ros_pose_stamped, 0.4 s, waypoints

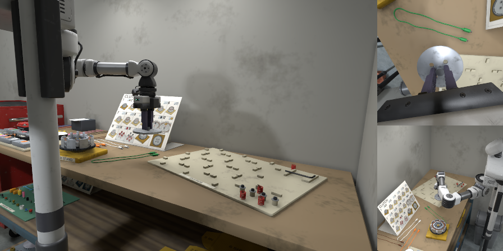R 605 -49 153, 0 -1 -100, 100 -10 0, 20. Base. Camera -174 -592 299, 90 42 -14, 43 -90 4
pose: {position: {x: 0.6047, y: -0.0490, z: 0.1529}, orientation: {x: 0.740, y: 0.673, z: -0.003, w: 0.002}}
gripper: {position: 0.0200}
base: {forward: 0.0000, left: 0.0000, turn_left: 0.000}

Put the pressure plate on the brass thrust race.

pose: {position: {x: 0.5852, y: 0.0983, z: 0.1535}, orientation: {x: 0.716, y: 0.698, z: -0.004, w: -0.001}}
gripper: {position: 0.0087}
base: {forward: 0.0001, left: 0.0000, turn_left: 0.000}
